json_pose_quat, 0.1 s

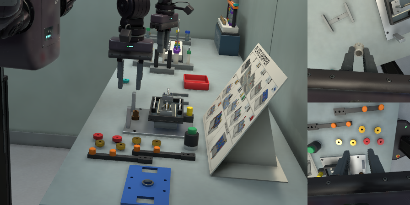R 443 -257 182, 0 0 -100, -100 -9 0, 36. L 478 156 199, 0 0 -100, -41 -91 0, 17. Base. Camera 653 -1411 525, -12 94 -32, 99 14 6
{"right": {"position": [0.443, -0.257, 0.182], "rotation": [0.001, 0.737, -0.676, 0.000], "gripper": 0.036}, "left": {"position": [0.478, 0.156, 0.199], "rotation": [0.001, -0.978, 0.209, 0.002], "gripper": 0.017}, "base": [0.000, 0.000, 0.000]}

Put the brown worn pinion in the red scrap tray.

{"right": {"rotation": [0.000, 0.737, -0.676, 0.000]}, "left": {"position": [0.490, 0.104, 0.196], "rotation": [0.001, -0.975, 0.222, 0.002], "gripper": 0.000}}
